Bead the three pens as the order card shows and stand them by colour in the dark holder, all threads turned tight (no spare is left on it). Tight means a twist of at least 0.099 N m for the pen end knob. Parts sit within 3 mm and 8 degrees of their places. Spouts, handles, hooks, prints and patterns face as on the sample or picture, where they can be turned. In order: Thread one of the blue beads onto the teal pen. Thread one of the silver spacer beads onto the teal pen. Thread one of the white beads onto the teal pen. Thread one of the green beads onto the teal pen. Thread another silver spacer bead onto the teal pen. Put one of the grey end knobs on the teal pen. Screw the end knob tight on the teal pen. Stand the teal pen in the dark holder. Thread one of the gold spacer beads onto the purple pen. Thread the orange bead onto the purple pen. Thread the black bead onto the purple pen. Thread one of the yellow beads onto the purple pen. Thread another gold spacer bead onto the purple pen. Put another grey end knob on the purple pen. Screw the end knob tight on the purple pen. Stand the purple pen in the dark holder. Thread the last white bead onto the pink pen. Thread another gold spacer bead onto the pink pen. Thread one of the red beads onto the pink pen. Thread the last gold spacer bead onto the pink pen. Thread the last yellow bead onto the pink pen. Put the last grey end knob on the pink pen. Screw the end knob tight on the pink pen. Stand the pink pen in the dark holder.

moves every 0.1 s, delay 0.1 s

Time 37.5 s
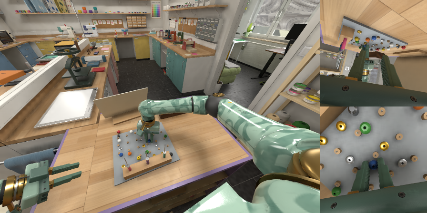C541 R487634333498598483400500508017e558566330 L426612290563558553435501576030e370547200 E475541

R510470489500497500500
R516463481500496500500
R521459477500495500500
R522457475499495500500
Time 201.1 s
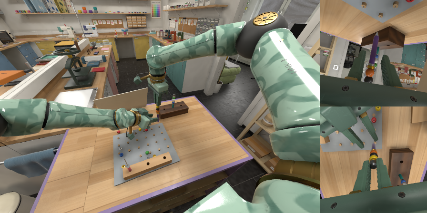C541 R500586358500600500449500586013e562510328 L493605352558557558429499571030e422530278 E475541

R511500530501474500500e505523508 L461499464499502500500
R513500534501472500500e502522507 L460504464499502500500
R512500534500471500500 L460506463500502500500
R512500533500471500500 L460506463500502500500
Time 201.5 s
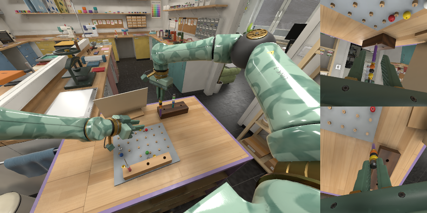C541 R504586370500600500422500562013e564519331 L476604337558557557430499572030e404524267 E475541

R511500532501472500500 L460506463500502500500
R510499529501474500500 L460506464500502500500
R508499524501479500500 L459507464500502500500
R506499517501485500500 L459507463500502500500
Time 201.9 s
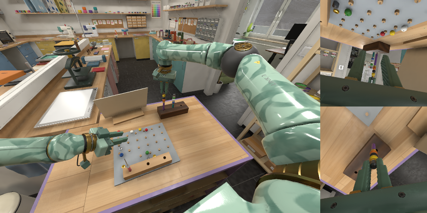C541 R509586384500600499403500525013e560526333 L459606321560557556432499573030e386529251 E475541

R503499509501491500500 L460506463500502500500
R502500504501495500500 L460507463500502500500
L460507464500502500500e482530434
R500499500 L461507465500502500500
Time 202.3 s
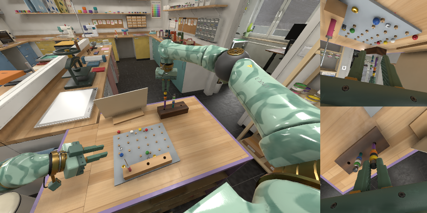C541 R511586389500600500400500510013e557529333 L442609306561557555434499575030e373538226 E475541

L466505470500502500500
L476503479
L486502488
hold
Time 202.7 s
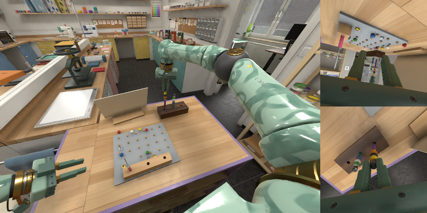C541 R510586390500600500400500509013e557529333 L427611293562557553436499576030e370546204 E475541

L499500499
hold
hold
R500504501499500500500
R499509502498500500500
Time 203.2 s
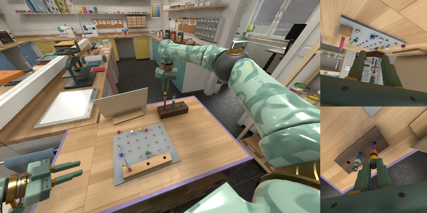C541 R510586389500600500400500509013e557529333 L426612292563557553436499576030e370546202 E475541

R499511502
R500511501
R500511500
R500512499
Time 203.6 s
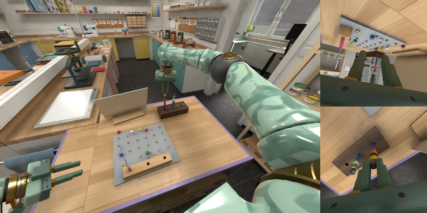C541 R510591390500600499400500509013e554532333 L426612292563557553436499576030e370546202 E475541

R500516499
R501517500
R501514500
R501509500
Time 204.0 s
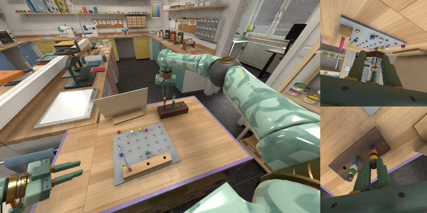C541 R510597390500600498400500509013e554535334 L426612292563557553436499576030e370546202 E475541

hold
hold
hold
R501502500500500500515
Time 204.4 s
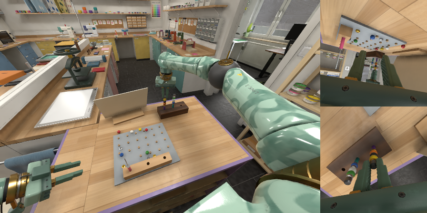C541 R510599391499600499400499509013e554536334 L426612292563557553436499576030e370546203 E475541

hold
hold
R500500499
R500497499
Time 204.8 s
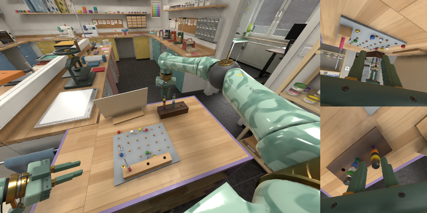C541 R510600390499600499400499509028e554537334 L426612292563557553436499576030e370546202 E475541

R500489499
R499479499
R494472495500498500500
R487470488500495500500e498481498
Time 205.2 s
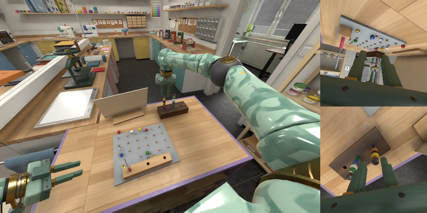C541 R510594390499600499400499509028e555534334 L426612292563557553436499576030e370546202 E475541

R475481479500490500500e495485498
R465496471500486500500e492491498
R462512468500484500500e490500499
R464521469500484500500e488508500
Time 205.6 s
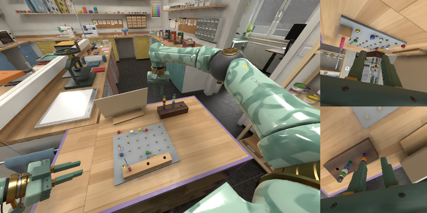C541 R498589380500600499400500493028e553528333 L426612292563557553436499576030e370546203 E475541

R465529470500484500500
R466532471500484500500
R467532472501484500500
R467533471501483501500
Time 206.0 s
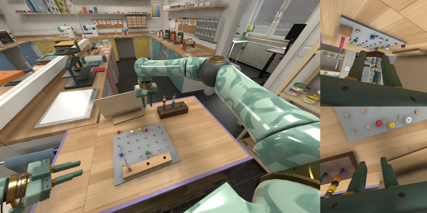C541 R483601367501600499405500468028e546534333 L426612292563557553436499576030e370546202 E475541

R468533472500484501500
R467533471500484500500
R468531473500485500500
R472529476501487501500
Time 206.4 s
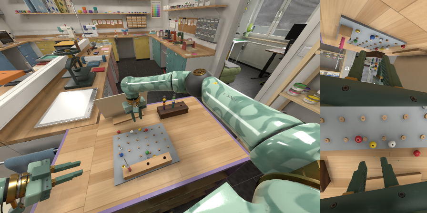C541 R468616355501600500416500446028e535543331 L426612292563557553436499576030e370546202 E475541

R480524482501490501500
R490517490500494501500
R496511496
R499506499500500500500
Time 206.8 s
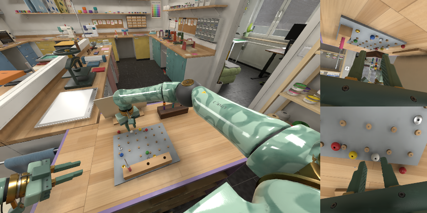C541 R461626349500600500423500436028e528550328 L426612292563557553436499576030e370546203 E475541

hold
hold
hold
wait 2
R501500501
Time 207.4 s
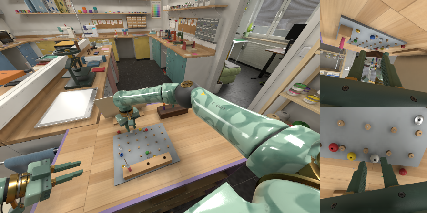C541 R461627349500600500423500436028e527551327 L426612292563557553436499576030e370546202 E475541

hold
hold
hold
R499507499
R497514499
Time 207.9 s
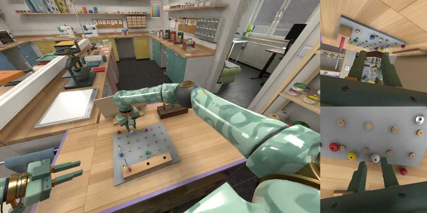C541 R461627349500600500423500436028e527551327 L426612292563557553436499576030e370546202 E475541

R497517500
R499516500
R500511499
R501505499
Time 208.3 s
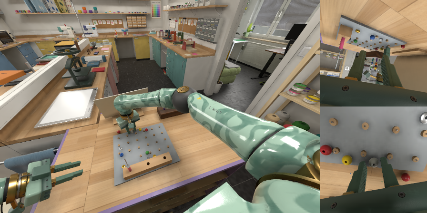C541 R460634349500600500423500436028e525556325 L426612292563557553436499576030e370546202 E475541

hold
hold
hold
R500499500500500500472
hold
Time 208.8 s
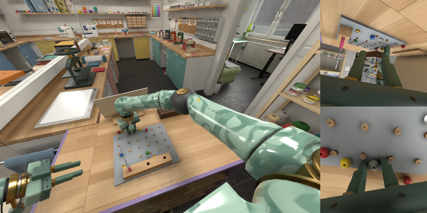C541 R460635349500600500423500436028e524557325 L426612292563557553436499576030e370546202 E475541

hold
hold
R501495499
R501487498e503488504
R501480491
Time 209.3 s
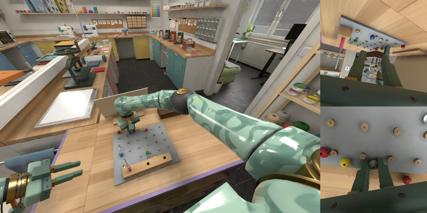C541 R460634349500600500423500436017e525556325 L426612292563557553436499576030e370546202 E475541

R503476478500501500500
R506474468500502500500
R507471461
R507469458499502500500
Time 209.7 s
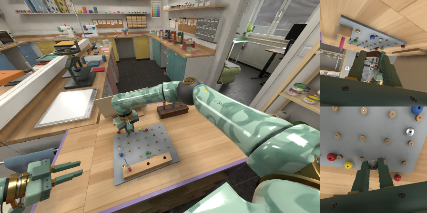C541 R461625340499600501422500437017e530547329 L426612292563557553436499577030e370546202 E475541

R507469458
R507469458499502499500
R508470458499502499500
R507469457499502500500
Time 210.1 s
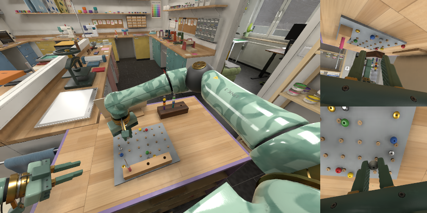C541 R464612323500600501421500439017e534535330 L426612292563557553436499577030e370546202 E475541

R507469457499502500500
R507470459
R506472461500501500500
R505478468500502500500
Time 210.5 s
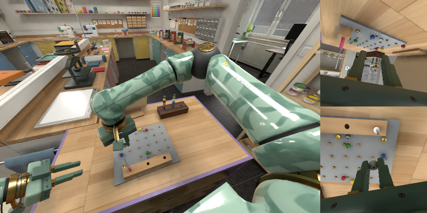C541 R468599305500600500419500441017e533523328 L426612292563557553436499577030e370546202 E475541

R504486478
R502494488
R501500495
R500502499499500500500
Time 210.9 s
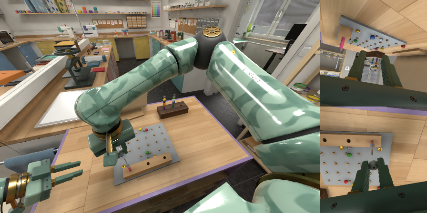C541 R470592295500600501418500443017e532516326 L426612292563557553436499576030e370546203 E475541

hold
hold
hold
R503503498
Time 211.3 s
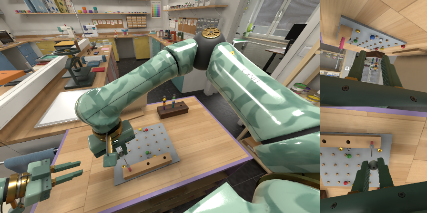C541 R470593295500600500418500443017e532517326 L426612292563557553436499576030e370546202 E475541

R505507496
R504510497
R502511499
R500511500
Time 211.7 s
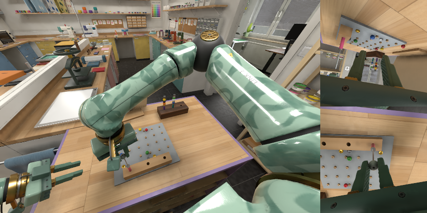C541 R471596294500600500418500443017e532518326 L426612292563557553436499576030e370546202 E475541

R500511500
R500517500
R501525500
R500530500
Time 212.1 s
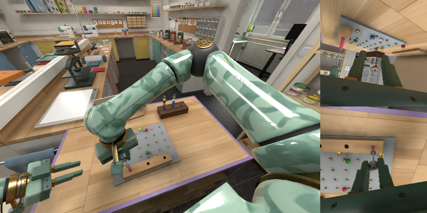C541 R471603294500600500418500443017e531522327 L426612292563557553436499576030e370546203 E475541

R500530500
R500523499
R501513499
R501505500
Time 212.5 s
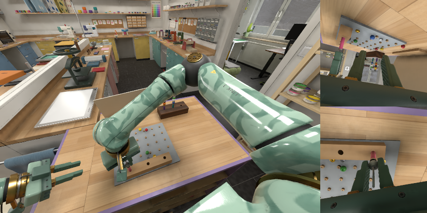C541 R471615294500600500418500443017e528530328 L426612292563557553436499576030e370546202 E475541

hold
R500500500
hold
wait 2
R500500500500500500510
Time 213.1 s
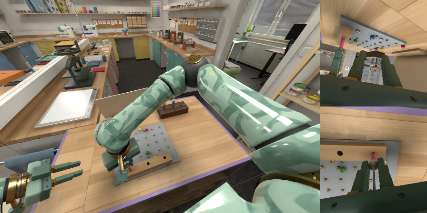C541 R471615294500600500418500443017e528531328 L426612292563557553436499576030e370546202 E475541

R500500500500500500508
hold
hold
R498498503
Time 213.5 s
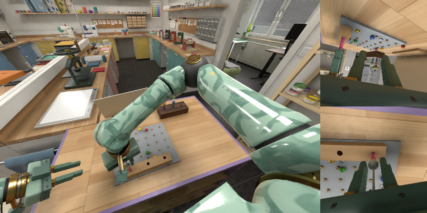C541 R471615294500600500418500443025e528531328 L426612292563557553436499576030e370546202 E475541

R494496509
R489498513499500499500
R487504512497500497500
R485514508494500495500
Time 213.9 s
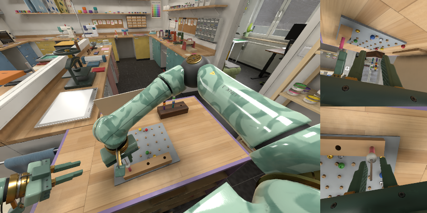C541 R468615298500600499418500443025e528532328 L426612292563557553436499576030e370546202 E475541

R484522503491500494500
R487524501491500494500
R492520500495500497500
R497513500498500499500
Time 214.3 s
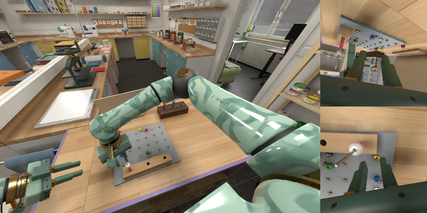C541 R462623300509599488418500443025e521541325 L426612292563557553436499576030e370546202 E475541

R500507500
hold
hold
hold
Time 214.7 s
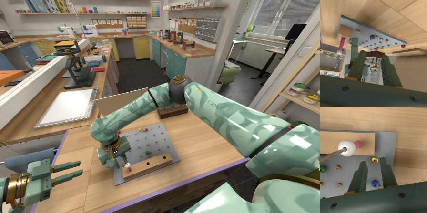C541 R461627300510598486418500443025e520545325 L426612292563557553436499576030e370546202 E475541

R500507499
R499515499
R500518499
R500516500
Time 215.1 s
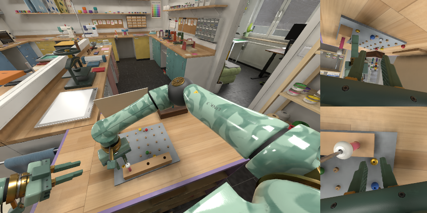C541 R461630300510598486418500443025e519547324 L426612292563557553436499576030e370546202 E475541

R500510500
R501505500
hold
R500500500500500500475
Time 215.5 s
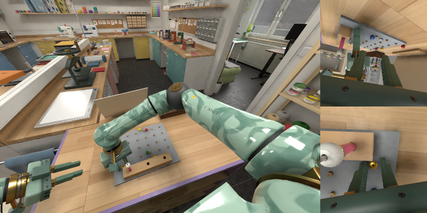C541 R461635300510598486418500443025e519551324 L426612292563557553436499576030e370546202 E475541

hold
hold
hold
R501498499
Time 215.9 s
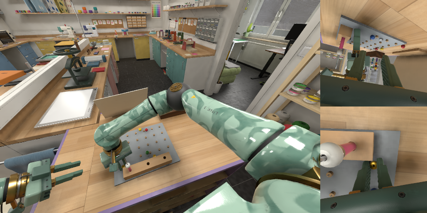C541 R460635300510598486418500443014e519551323 L426612292563557553436499576030e370546202 E475541

R501490499
R501480500500499500500
R502468499500496500500
R504458497500491500500
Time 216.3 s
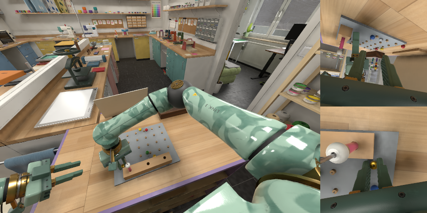C541 R461631300510599486418500442014e520548324 L426612292563557553436499576030e370546202 E475541

R507454495500483500500
R511453493500476499500
R513454492500473499500
R512456492500472499500
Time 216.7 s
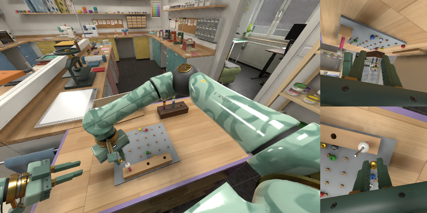C541 R464612298512599489434500425014e522535326 L426612292563557553436499576030e370546202 E475541

R511462493500474500500
R509469494500479500500
R507479496500485499500
R504489497500491499500
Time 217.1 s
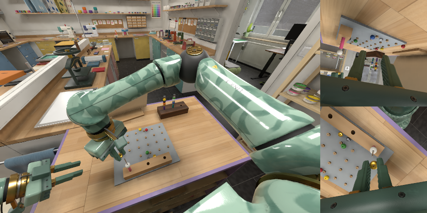C541 R468595295515599494466500406014e525525326 L426612292563557553436499576030e370546202 E475541

R502497498
R500502499500499500500
R500502500
hold
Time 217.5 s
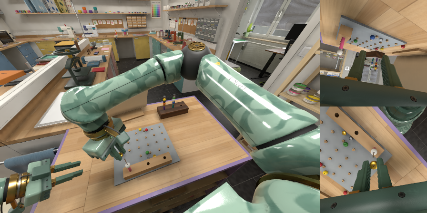C541 R469593294517599496474500404014e525524325 L426612292563557553436499576030e370546202 E475541

hold
hold
R505502499
R508505498
R506509498
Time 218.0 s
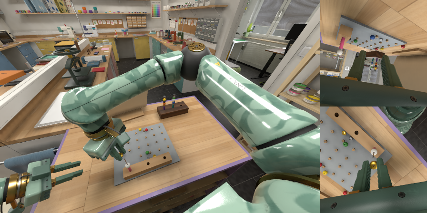C541 R470594294517599496474500404014e526524325 L426612292563557553436499576030e370546202 E475541

R502511500
R501510500
R501509499
R501512500
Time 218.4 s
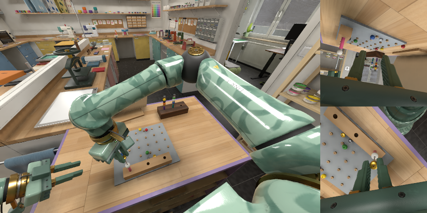C541 R471598294517599496474500404014e526527326 L426612292563557553436499576030e370546202 E475541

R500516500
R500523500
R500526500
R501521499
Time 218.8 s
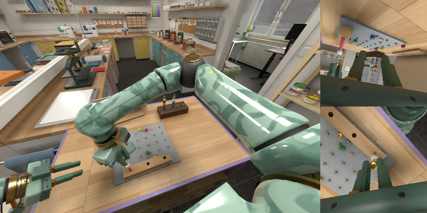C541 R471605294517598496474500404014e525532327 L426612292563557553436499576030e370546202 E475541

R501511499
R500505499
hold
hold
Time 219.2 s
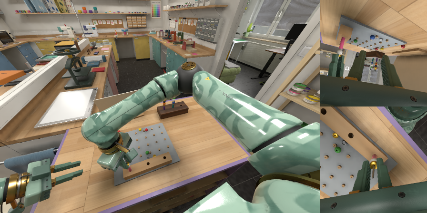C541 R471611294516599496474500404014e525536327 L426612292563557553436499576030e370546202 E475541

hold
R501500500500500500514
hold
hold
hold
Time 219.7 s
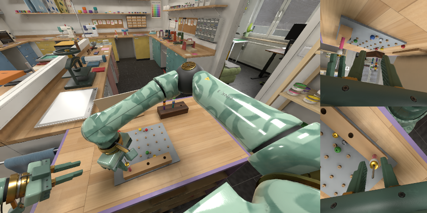C541 R471611294516599496474500404028e525536327 L426612292563557553436499576030e370546202 E475541

R496498501
R488496503
R486492508500499500500
R492488515500498501500e502499501
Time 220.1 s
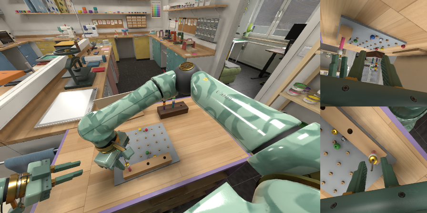C541 R468610295517599496474500403028e523536326 L426612292563557553436499576030e370546202 E475541

R502484524500496502500
R512480533501495503500
R517477540501493504500
R519479544501492504500
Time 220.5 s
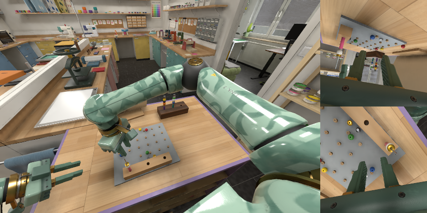C541 R470603307513599497480500402028e528534328 L426612292563557553436499576030e370546202 E475541

R518487547501492504500
R517498549501492504500
R515510548501492503500
R512521545501492503500
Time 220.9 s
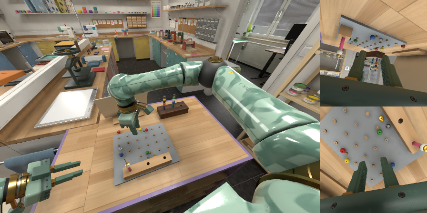C541 R477599327507600499492499400028e544534333 L426612292563557553436499576030e370546202 E475541

R510529542501492504500
R509533541501493504500
R507536535500494503500
R505539527500495502500
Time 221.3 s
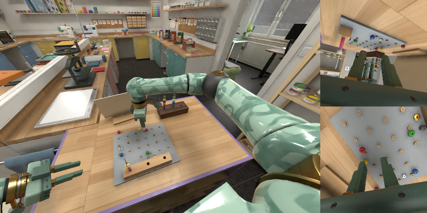C541 R481612346502600500504499400028e551546334 L426612292563557553436499576030e370546202 E475541

R503536517501497502500
R501528507
R500517501
R500509500
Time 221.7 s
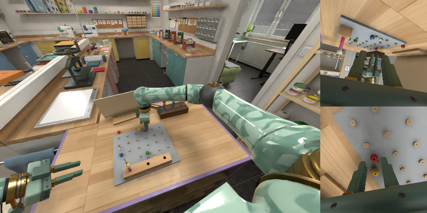C541 R483625352500600500508499400028e551556332 L426612292563557553436499576030e370546202 E475541

R499504500
hold
hold
hold
R499506498
